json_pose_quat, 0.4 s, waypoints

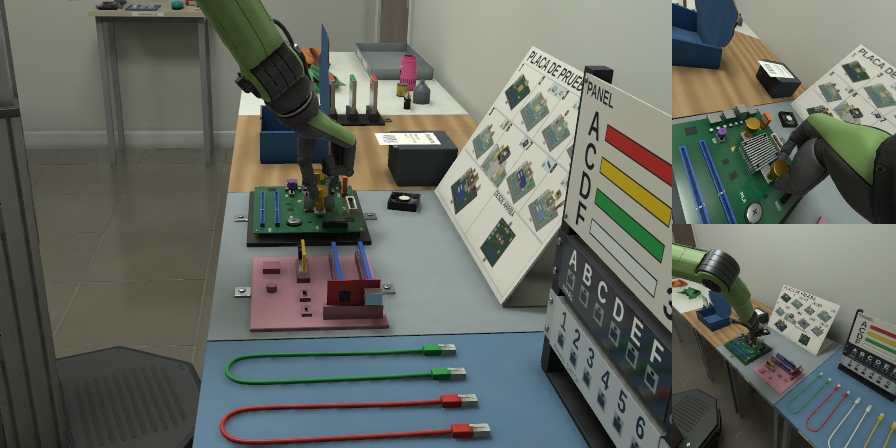R 352 -433 871, -3 2 -100, 98 18 -2, 8, tips 10 29 124, 20 61 125, 6 44 73, -10 41 65. Base. Camera -95 -1434 1273, 39 83 -39, 91 -42 2
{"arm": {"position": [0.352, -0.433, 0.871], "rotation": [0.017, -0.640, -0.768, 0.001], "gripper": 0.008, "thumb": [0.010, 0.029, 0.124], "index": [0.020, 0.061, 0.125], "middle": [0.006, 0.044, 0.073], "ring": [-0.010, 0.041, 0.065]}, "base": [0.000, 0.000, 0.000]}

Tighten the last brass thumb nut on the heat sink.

{"arm": {"rotation": [0.016, -0.641, -0.768, 0.001], "gripper": 0.015, "thumb": [0.015, 0.023, 0.123], "index": [0.017, 0.068, 0.125], "middle": [0.006, 0.044, 0.072], "ring": [-0.010, 0.041, 0.064]}}
